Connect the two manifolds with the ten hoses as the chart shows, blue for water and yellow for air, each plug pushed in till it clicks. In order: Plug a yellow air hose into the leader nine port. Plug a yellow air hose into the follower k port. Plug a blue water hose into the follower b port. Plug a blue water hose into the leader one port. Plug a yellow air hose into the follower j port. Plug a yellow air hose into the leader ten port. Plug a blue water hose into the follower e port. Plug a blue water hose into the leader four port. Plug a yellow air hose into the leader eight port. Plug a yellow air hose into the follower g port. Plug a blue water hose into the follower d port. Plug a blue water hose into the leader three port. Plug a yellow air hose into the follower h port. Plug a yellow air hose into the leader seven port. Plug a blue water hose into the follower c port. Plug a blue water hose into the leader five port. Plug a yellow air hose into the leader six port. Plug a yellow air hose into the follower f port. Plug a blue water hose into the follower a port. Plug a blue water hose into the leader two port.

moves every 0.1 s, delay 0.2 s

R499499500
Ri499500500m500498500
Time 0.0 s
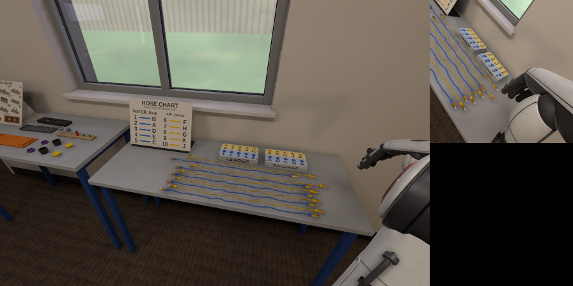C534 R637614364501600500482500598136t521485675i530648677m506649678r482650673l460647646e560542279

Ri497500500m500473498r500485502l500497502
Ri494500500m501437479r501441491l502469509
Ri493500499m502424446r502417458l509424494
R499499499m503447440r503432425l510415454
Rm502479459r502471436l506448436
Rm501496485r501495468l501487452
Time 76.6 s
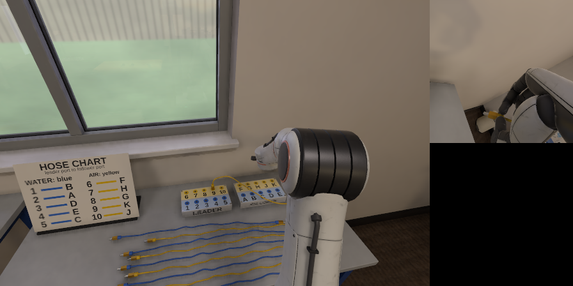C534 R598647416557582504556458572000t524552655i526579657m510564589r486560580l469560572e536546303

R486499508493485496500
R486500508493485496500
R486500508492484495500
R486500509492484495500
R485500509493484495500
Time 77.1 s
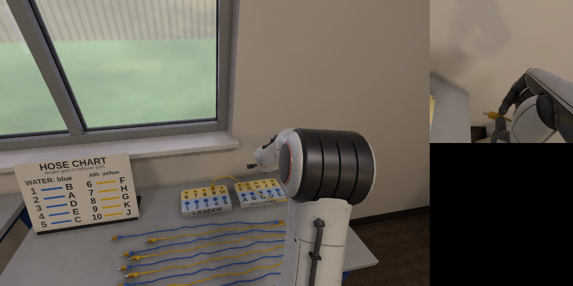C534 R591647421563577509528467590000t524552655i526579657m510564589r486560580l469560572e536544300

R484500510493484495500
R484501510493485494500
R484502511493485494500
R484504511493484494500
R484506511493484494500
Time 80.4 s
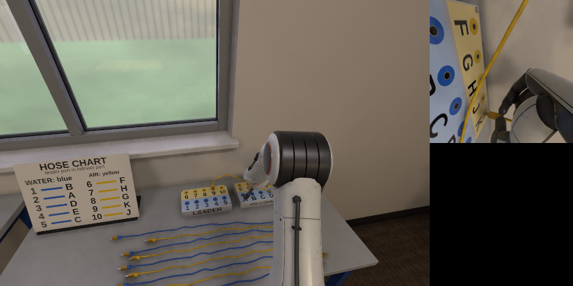C534 R574673434576560526468501595000t524552655i526579657m510564589r486560580l469560572e535555317

R501503498501500499500
R500506497502500499500
R499509497502500499500
R499510496
R499510496500500499500
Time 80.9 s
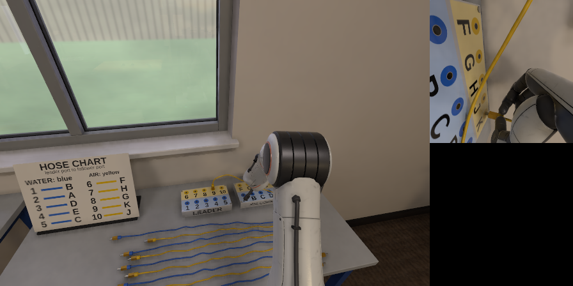C534 R574674434577559527468499595000t524552655i526579657m510564589r486560580l469560572e534555318

R500511495500500499500
R500511495501500498500t506521488i505479487
R500512495502500498500t505521488
R501512496498500500500
R502512498494500502500
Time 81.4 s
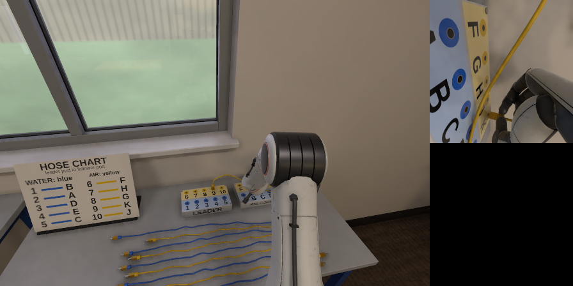C534 R573675434578556529468496595000t522553655i526580657m510564589r486560580l469560572e534557320

R503511498493500504500
R503509498495500504500
R502505497498500502500
R501501497501499499500
R502498497
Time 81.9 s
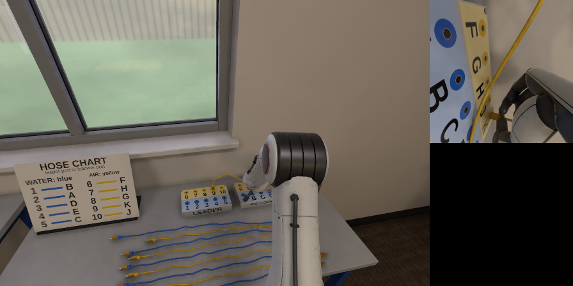C534 R573677434576560526468500595000t521553655i526580657m510564589r486560580l469560572e535556319

R502494498500500499500
hold
R501495499
hold
hold
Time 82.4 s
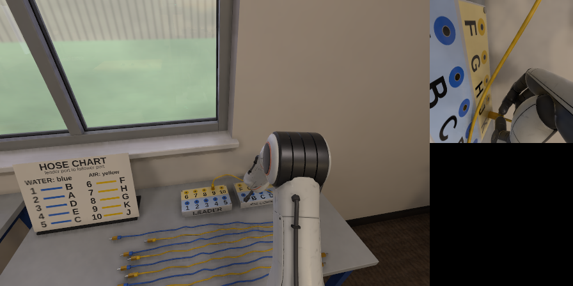C534 R574676433576559527467500595000t524552655i526579657m510564589r486560580l469560572e535556318

Rt501517491i503484491
Rt500506497i501494497
Rt500499500i500501500
Rt500498500
Rt500497500i500502500
Rt500497500i500503500
Rt500495500i499506500m500499502r500499502l500499502
Rt500494500i499508500m500499508r500496504
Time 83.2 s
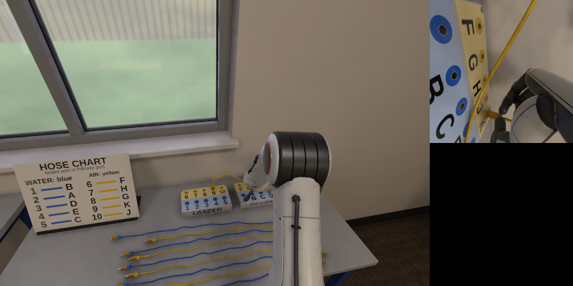C534 R574675433576559527467499595000t525551655i526580657m510564589r486560580l469560572e535555318

Rt500495499m500497511r500498508l501497507
Rt500498499m499498510r500499506l501498504
Ri500500499m499500507r500500504l501498507
Rm500500503r500500503l501499506
R499499499m500501503r500500503
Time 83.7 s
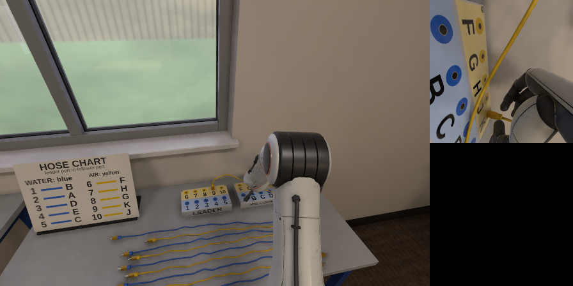C534 R574675433576559527467500595010t525544655i525589657m509561600r486557587l469557578e535555318

R496496498r500500503
R492491496r500500503l500500501
R486484494r500500503
R480479492
R480478492
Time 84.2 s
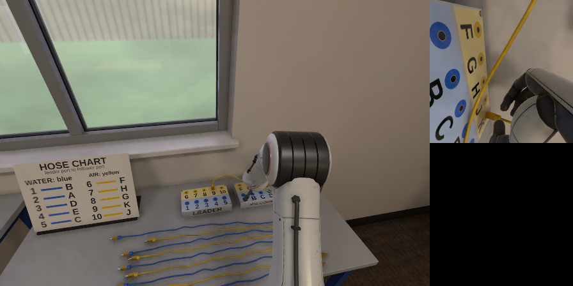C534 R572673433576559527467499595010t525544654i525589656m509562605r486557592l470555584e534554316

R483479493
R484474489
R484469483
R492471474
R500478467
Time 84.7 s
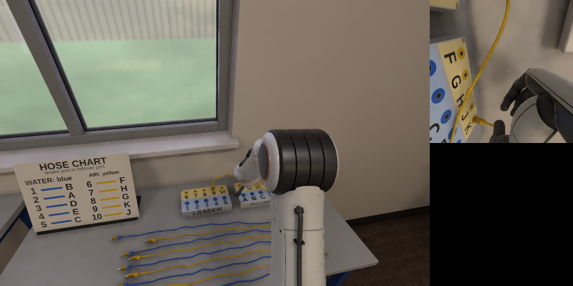C534 R563663429576559527467499594010t525544654i525589656m509562605r486557594l470555584e530548307

R504485469
R505492477
R504497487
hold
hold
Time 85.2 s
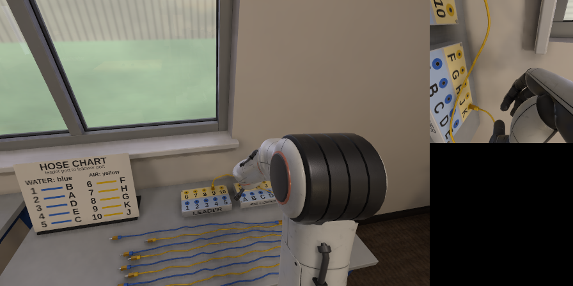C534 R561651415576559528467499594010t525544654i525589656m509562605r486557594l470555584e530540290

hold
B500501500
B498508500
B494521499
B491535499
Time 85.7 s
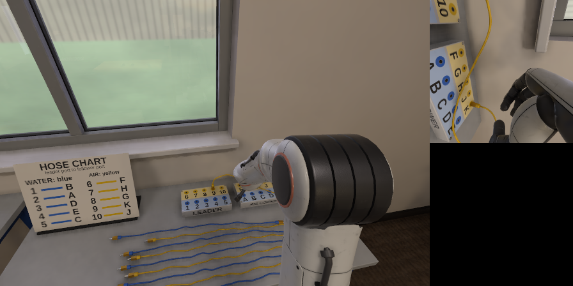C534 R561651413576559527467499595010t525544654i525589656m509562605r486557594l470555584e530540289

B488546499
B486553499
B485555499
B486554499
B488548499
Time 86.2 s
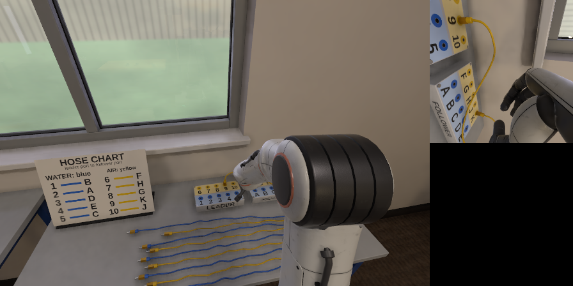C534 R561651413576559526467500595010t525544654i525589656m509562605r486557594l470555584e530540289

B490538499
B493525500
R503500500500500500500 B497512500
hold
hold
